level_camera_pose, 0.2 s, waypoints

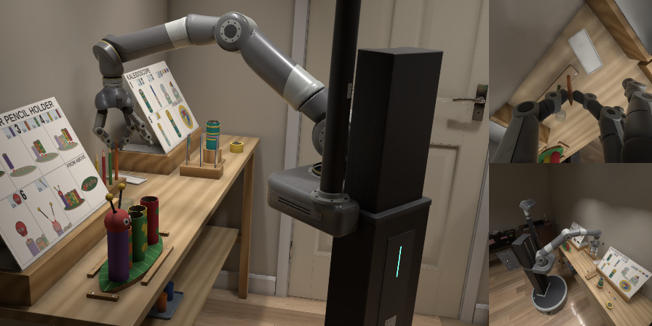R -376 461 1656, 3 100 2, 87 -4 49, 5, tips 0 -16 175, 30 100 174, 0 12 178, -30 97 175. Base. Camera 612, 1 29 96, 100 -4 0
R406615664503600502587496549005t500500500i500500500m500500500r500500500 B500500500

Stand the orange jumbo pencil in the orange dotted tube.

R407608662504600502587496549000t500507497i500496502m500489496r500498501
